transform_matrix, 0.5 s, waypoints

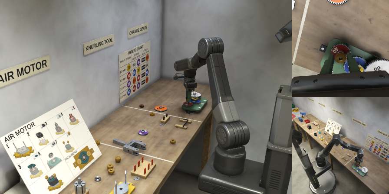R 432 -437 70, 0 0 -100, 53 -85 0, 34. Base. Camera -173 1366 836, 42 -83 -37, -89 -45 1
matrix: 0.846 0.534 -0.004 0.432 0.534 -0.846 0.001 -0.437 -0.003 -0.004 -1.000 0.070; gripper: 0.034
base: 0.000 0.000 0.000

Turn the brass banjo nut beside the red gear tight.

matrix: -0.078 0.997 -0.002 0.432 0.997 0.078 0.002 -0.437 0.003 -0.002 -1.000 0.069
